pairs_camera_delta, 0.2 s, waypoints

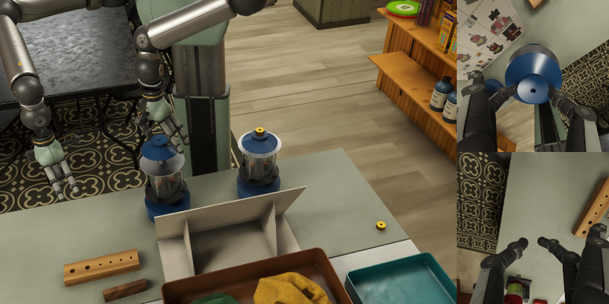R -516 82 1412, 2 78 63, 60 49 -63, 15, tips 0 -17 145, 23 96 135, 0 16 147, -23 103 129. L -205 -40 1392, 3 78 62, -89 -26 37, 45, tips 0 33 145, 23 -87 141, 0 -30 147, -23 -78 145. Base. Camera 1146, -2 -78 -63

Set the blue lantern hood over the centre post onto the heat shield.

R: position x=+0 y=+0 z=+0 rotation rx=+0.0 ry=+0.0 rz=+0.0 thumb thumb_x=+0 thumb_y=+0 thumb_z=+0 index index_x=+0 index_y=+4 index_z=-4 middle middle_x=+0 middle_y=+1 middle_z=+0 ring ring_x=+0 ring_y=+0 ring_z=+0 | L: position x=+0 y=+4 z=+3 rotation rx=-0.5 ry=-0.2 rz=+0.2 grip=-15 thumb thumb_x=+0 thumb_y=-9 thumb_z=-2 index index_x=+0 index_y=-2 index_z=-1 middle middle_x=+0 middle_y=+13 middle_z=-3 ring ring_x=+0 ring_y=+0 ring_z=+0 | base forward=+0 left=+0 turn_left=+0.0
